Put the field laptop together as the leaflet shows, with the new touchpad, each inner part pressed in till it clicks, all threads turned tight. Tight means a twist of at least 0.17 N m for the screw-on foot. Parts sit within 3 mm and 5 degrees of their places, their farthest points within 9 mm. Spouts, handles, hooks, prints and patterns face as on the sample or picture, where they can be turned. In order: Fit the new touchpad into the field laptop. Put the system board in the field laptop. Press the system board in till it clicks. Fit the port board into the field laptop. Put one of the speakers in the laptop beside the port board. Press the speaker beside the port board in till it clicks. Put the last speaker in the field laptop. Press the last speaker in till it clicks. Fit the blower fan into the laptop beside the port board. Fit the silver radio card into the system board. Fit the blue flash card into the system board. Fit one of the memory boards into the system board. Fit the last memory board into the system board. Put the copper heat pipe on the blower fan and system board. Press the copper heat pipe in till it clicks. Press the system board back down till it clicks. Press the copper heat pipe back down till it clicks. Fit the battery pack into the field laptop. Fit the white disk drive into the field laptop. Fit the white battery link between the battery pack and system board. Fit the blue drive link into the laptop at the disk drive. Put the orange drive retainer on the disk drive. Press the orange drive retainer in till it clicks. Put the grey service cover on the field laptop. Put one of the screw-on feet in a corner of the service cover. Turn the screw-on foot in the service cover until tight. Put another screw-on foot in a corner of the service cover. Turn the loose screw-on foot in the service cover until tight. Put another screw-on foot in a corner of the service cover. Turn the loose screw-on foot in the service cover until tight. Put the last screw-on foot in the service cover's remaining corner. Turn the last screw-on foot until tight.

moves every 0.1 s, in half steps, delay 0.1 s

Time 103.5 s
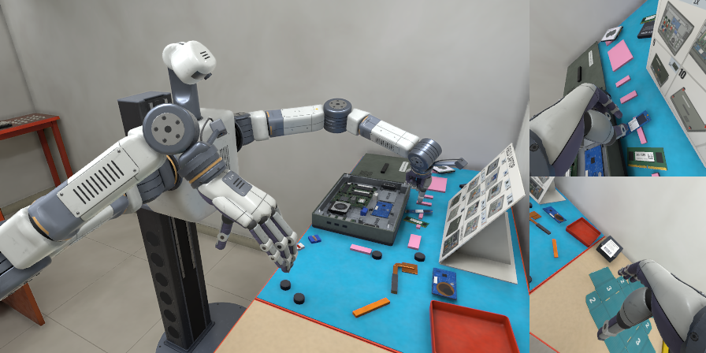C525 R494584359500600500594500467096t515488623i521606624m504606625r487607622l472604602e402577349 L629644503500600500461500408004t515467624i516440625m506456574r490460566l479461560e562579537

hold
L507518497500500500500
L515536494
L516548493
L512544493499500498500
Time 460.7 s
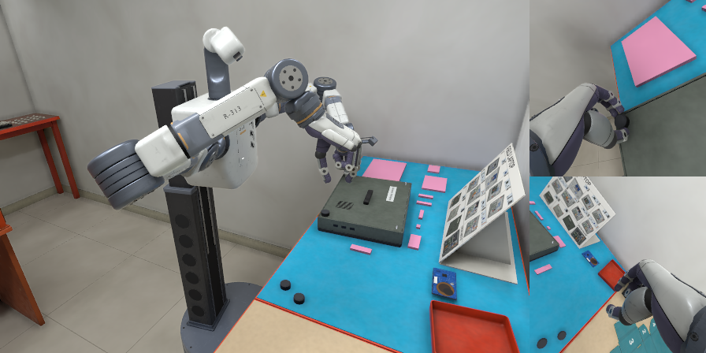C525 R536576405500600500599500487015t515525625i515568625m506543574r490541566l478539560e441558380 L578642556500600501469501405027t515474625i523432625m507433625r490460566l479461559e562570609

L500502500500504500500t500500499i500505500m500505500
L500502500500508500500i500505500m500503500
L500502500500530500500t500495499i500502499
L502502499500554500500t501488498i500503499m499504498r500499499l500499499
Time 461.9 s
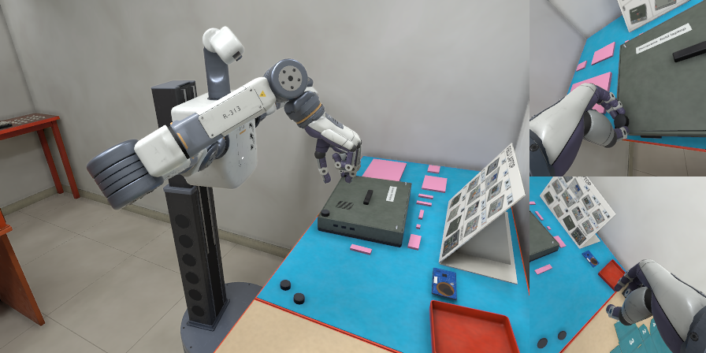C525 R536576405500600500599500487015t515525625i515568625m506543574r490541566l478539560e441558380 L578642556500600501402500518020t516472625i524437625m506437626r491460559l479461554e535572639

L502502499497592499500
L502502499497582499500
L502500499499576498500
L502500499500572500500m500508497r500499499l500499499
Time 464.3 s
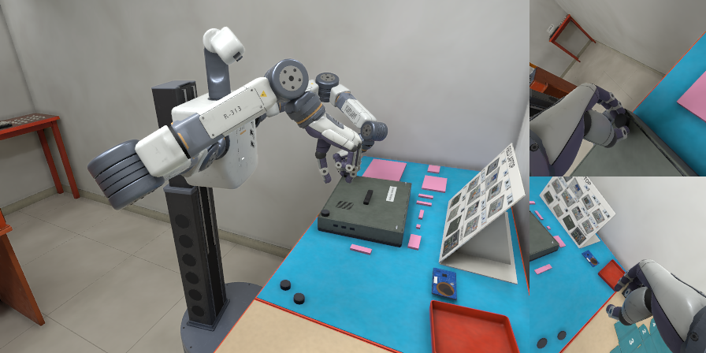C525 R536576405500600500599500487015t515525625i515568625m506543574r490541566l478539560e441558380 L578642556499600499565500424020t516472625i523437625m507436625r490457556l478458550e563566604

hold
L500500500502502499500
hold
Lt499491498i500504499m500504499
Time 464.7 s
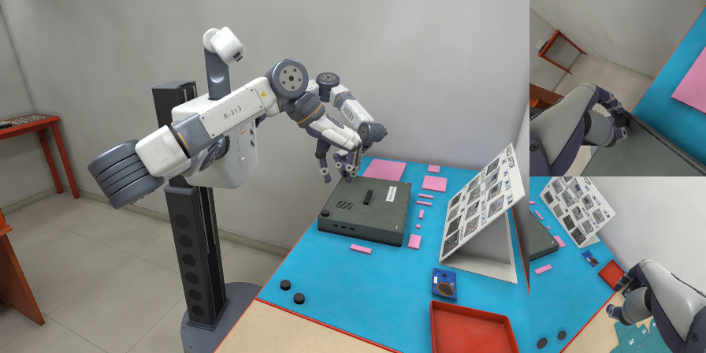C525 R536576405500600500599500487015t515525625i515568625m506543574r490541566l478539560e441558380 L578642556499600500559500419020t515471625i523437625m507436625r490457556l478458550e564565603

Lt501500500i500501500m500501500
L500500500500498500500t500502500i500498500m500498500
L500500500500496500500t500504500i499496500m500496500
L500502500500472500500t500507499i499491499m500491499r500501502l500501501
L500500500500430500500t499507500i500492500r500503503l501502505e494506516
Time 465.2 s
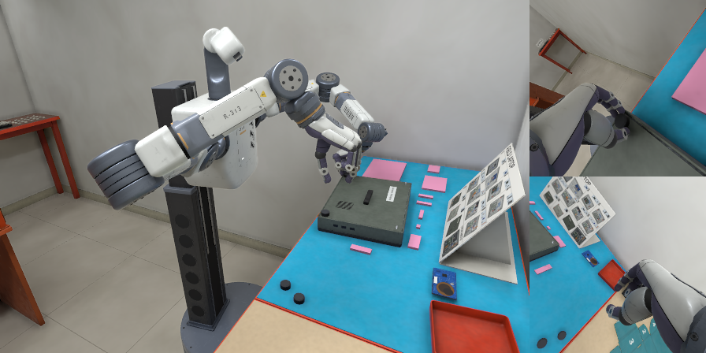C525 R536576405500600500599500487015t515525625i515568625m506543574r490541566l478539560e441558380 L578642556500600500564500423029t516476625i523432625m507431626r490457556l478458551e564566603

L500500500500394500500t499506500i500495500m500496500r500502506l500502504
L501500502500380500500t499502500i501499500r500501504l501502506e479510546
L500500500501376502500t500499500
L500500500500376500500r500500502l501500504
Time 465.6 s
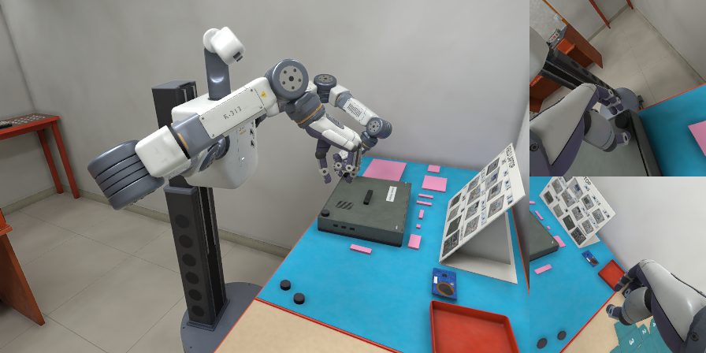C525 R537576405500600500599500487015t515525625i515568625m506543574r490541566l478539560e441558380 L578642556500600500597500476038t515481624i524427625m507427626r490459561l478461556e561567608

L500500500500378500500m499500500r500500502l500500502e451514578
L500500500500378500500r500500502l500500502
L500500500498378501500r500500502e430504585
L500500500497376499500r500500502
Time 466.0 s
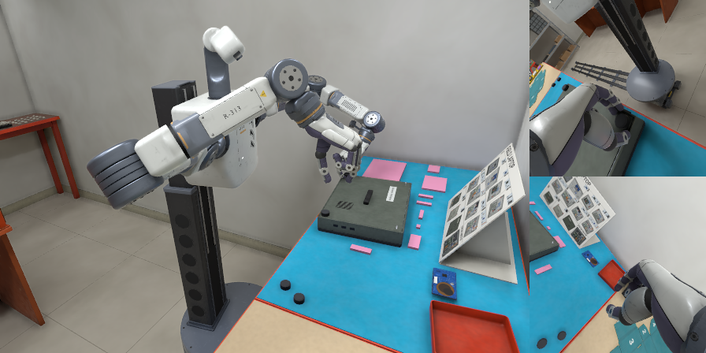C525 R536576405500600500599500487015t515525625i515568625m506543574r490541566l478539560e441558380 L578642556500600500577500563037t515479624i524427625m506427625r490459564l478461559e549570626

L501500502499378498500r500500502
L500500500499376498500e414512573
L500500500499384498500
L499500498499398498500
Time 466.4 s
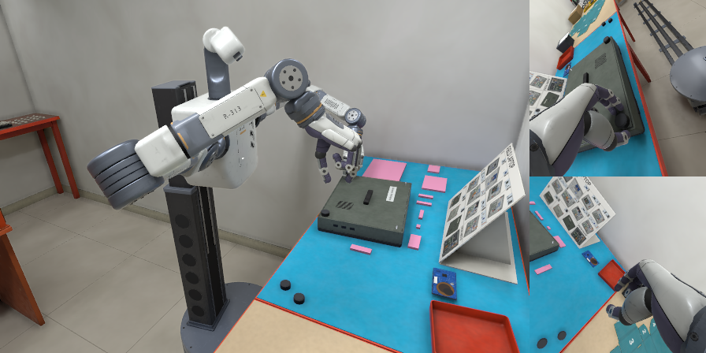C525 R536575405500600500599500487015t515525625i515568625m506543574r490541566l478539560e441558380 L579642556500600500508500600037t515479624i524427625m506427625r490460566l478461560e534572640

L499500498500408500500
L499500498498414501500
L500500500498418501500
L500500500500420500500e483514512
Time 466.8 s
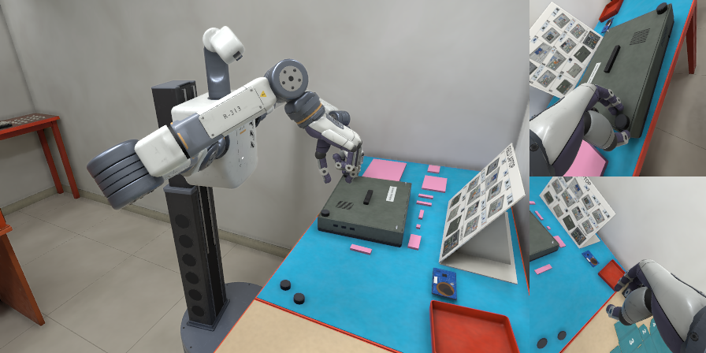C525 R536576405500600500599500487015t515525625i515568625m506543574r490541566l478539560e441558380 L578642556500600500458500591037t515479624i524427625m506427625r490460566l478461560e527574644

L500502500502420499500
L502500499500436500500
L503500501500464500500
hold
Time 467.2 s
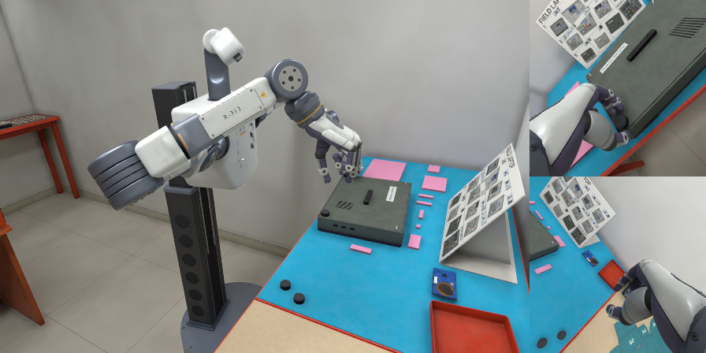C525 R536576405500600500599500487015t515525625i515568625m506543574r490541566l478539560e441559380 L578642556500600500421500561037t515479624i524427625m506427626r490460566l478461560e525576645

hold
hold
Lt500495500i500504500m500505500
L502500499
Lt500495500i500504500m500505500
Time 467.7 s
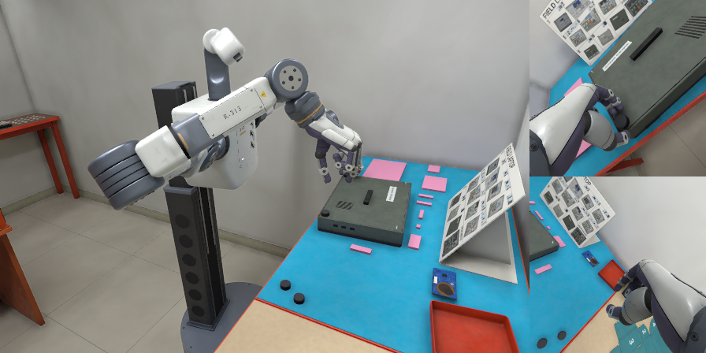C525 R536576405500600500599500487015t515525625i515568625m506543574r490541566l478539560e441559380 L579642556500600500421500561033t515477624i524429625m506429626r490460566l478461560e526576645

Lt500495500i500504500m500505500
L500500500t500501500i500504500m500505500
Lt500501500i500504500m500505500
L500500500500502500500i500505500m500505500
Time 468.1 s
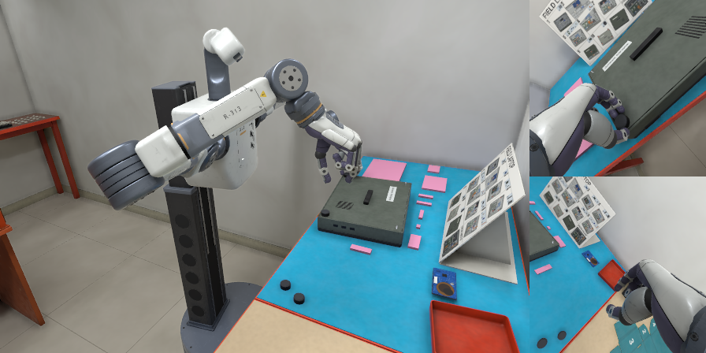C525 R536576405500600500599500487015t515525625i515568625m506543574r490541566l478539560e441559380 L579642556500600500421500561025t515475625i524434625m506436626r490460566l478461560e526576645

Lm500503500
L500500500500506500500i500505500m500500499
L500500500500512500500t500493498i499502499m500503498
L498500501500532500500t501484496i498506498m500508497r500500498l500499498
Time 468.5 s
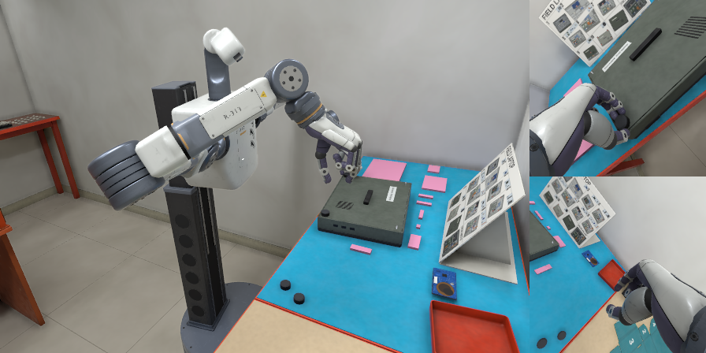C525 R536576405500600500599500487015t515525625i515568625m506543574r490541566l478539560e441559380 L579642556500600500422500563024t515476625i524438626m506437626r490460566l478461560e526576645

L498500501500552500500t502477494i498509497m500511496r500500497l501500497
L500500500498564501500t501483496i499509497m500509497l501499497
L500500500497568499500i499509497m500509496r500500497l501499497
L500500500499568498500t500483495r500500497
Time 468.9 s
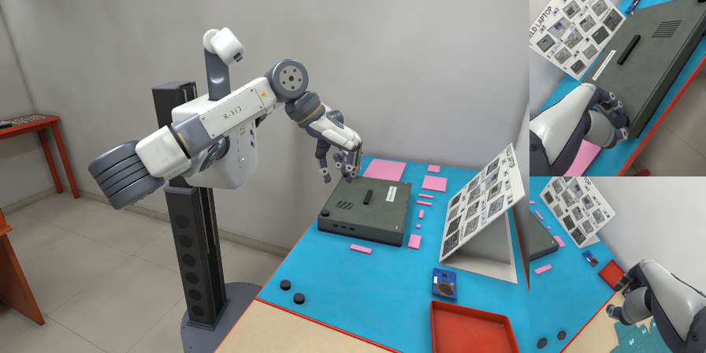C525 R536576405500600500599500487015t515525625i515568625m506543574r490541566l478539560e441559380 L579642556500600500443500582020t516473624i524437625m506438625r490460563l479461557e525576645

L500500500500566500500l500500498
L500500500500560500500t500481495i498510497m499510496r500500497l500500498
L500500500500556500500t500479493i498511496m499511495l500500498
L500500500500554500500t500477493m499512495r500499497l500499498e532490479
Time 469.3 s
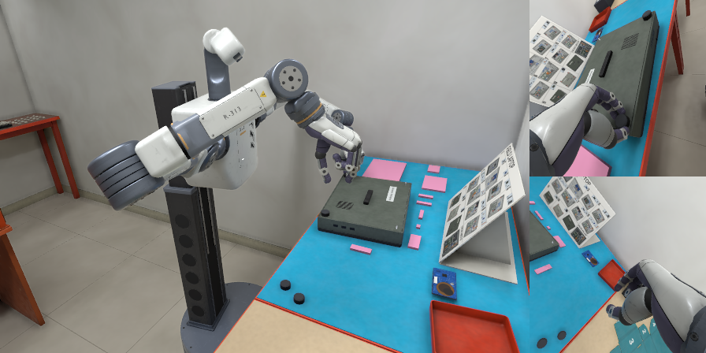C525 R536576405500600500599500487015t515525625i515568625m506543574r490541566l478539560e441559380 L578642556500600500486500599020t516473624i524438625m506439625r490460559l479460554e530575642

L500500500500552500500i498512496l500499498
L500500500500552500500
L500500500499550498500r499499499l500499498
L500500500500550500500
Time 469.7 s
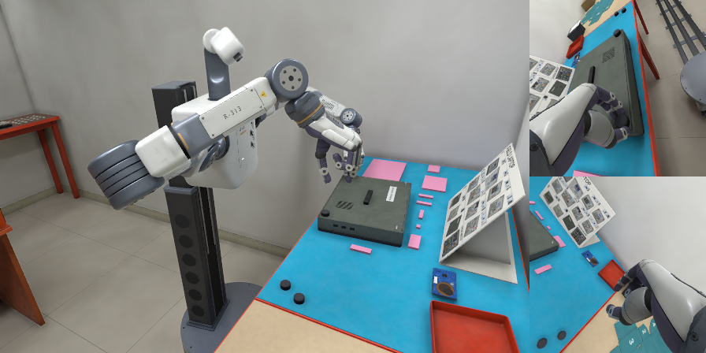C525 R536576405500600500599500487015t515525625i515568625m506543574r490541566l478539560e441558380 L578642556500600500517500599019t516473624i524438625m505439625r491459557l478459552e535574639

L500500500500550500500e536492471
L500500500500550500500t499478493r500499499
L500500500500550500500
L500500500500550500500
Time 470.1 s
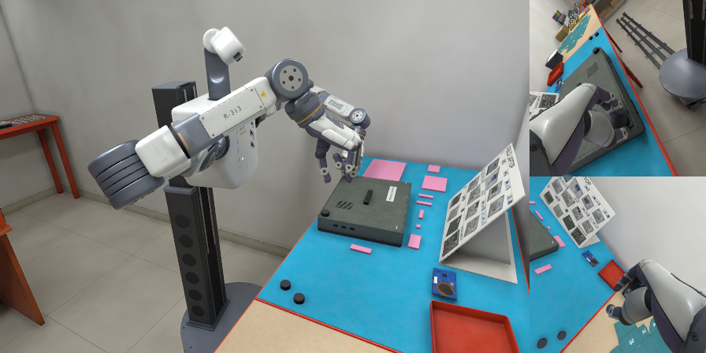C525 R536576405500600500599500487015t515525625i515568625m506543574r490541566l478539560e441558380 L578642556500600499548500588019t516473624i524438625m505439625r490458556l478458551e542573634

L500500500500552500500e535492465
L500500500500552500500
L502500499500550500500
L500500500500550500500
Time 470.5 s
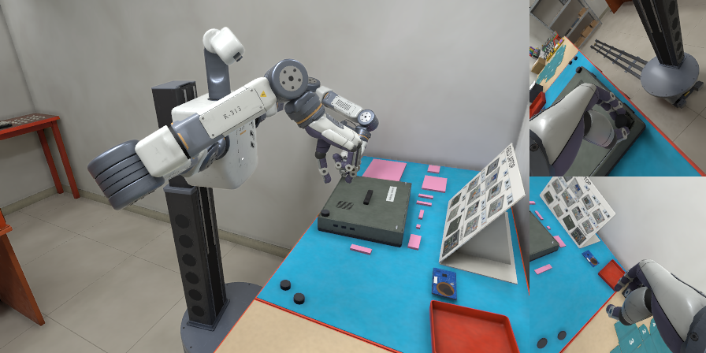C525 R536576405500600500599500487015t515525625i515568625m506543574r490541566l478539560e441558380 L578642556500600499575501566019t516473624i524438625m505439625r490457556l478458550e548572628

L500500500500550500500
L502500499502550499500e528494464
L502500499502550499500
L502500499500550500500
